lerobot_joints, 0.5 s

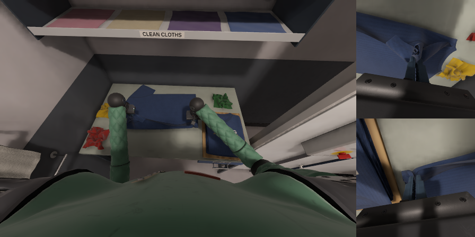R joints 13 25 -39 114 29 -107 46, 569 -113 893, -1 0 -100, 0 100 0, 4. L joints -1 6 7 123 8 -110 -3, 591 331 963, 21 0 -98, 1 100 0, 4. Torso joints 919. Base. Head 0 58. Camera 128 0 1663, 52 0 -85, 0 -100 0
{"right_j1.pos": 13.4, "right_j2.pos": 25.0, "right_j3.pos": -38.6, "right_j4.pos": 114.1, "right_j5.pos": 29.4, "right_j6.pos": -107.5, "right_j7.pos": 46.2, "right_grip.pos": 4, "left_j1.pos": -0.5, "left_j2.pos": 5.8, "left_j3.pos": 7.1, "left_j4.pos": 122.7, "left_j5.pos": 7.8, "left_j6.pos": -110.2, "left_j7.pos": -3.4, "left_grip.pos": 4, "t1.pos": 919.1, "forward.pos": 0.0, "left.pos": 0.0, "turn_left.pos": 0.0, "pan.pos": -0.1, "tilt.pos": 58.0}

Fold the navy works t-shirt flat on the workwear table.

{"right_j1.pos": 20.7, "right_j2.pos": 26.2, "right_j3.pos": -43.4, "right_j4.pos": 105.8, "right_j5.pos": 41.2, "right_j6.pos": -108.6, "right_j7.pos": 49.0, "right_grip.pos": 6, "left_j1.pos": 7.2, "left_j2.pos": 10.4, "left_j3.pos": 1.7, "left_j4.pos": 110.1, "left_j5.pos": 11.5, "left_j6.pos": -115.6, "left_j7.pos": 1.8, "left_grip.pos": 6, "t1.pos": 920.2, "forward.pos": 0.0, "left.pos": 0.0, "turn_left.pos": 0.0, "pan.pos": -0.2, "tilt.pos": 57.9}
